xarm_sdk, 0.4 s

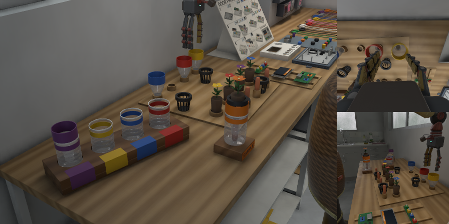R 834 -18 158, 0 1 -100, 36 -93 -1, 82. Base. Camera -303 927 614, 72 -51 -47, -59 -81 -3
arm.set_servo_cartesian([833.9, -17.9, 157.9, -179.2, 0.0, 21.1])
arm.set_gripper_position(531)
base.move(0.0, 0.0, 0.0)

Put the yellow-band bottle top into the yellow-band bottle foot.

arm.set_servo_cartesian([844.6, -41.3, 148.4, -179.7, -0.4, 21.6])
base.move(-0.1, 0.0, 0.0)
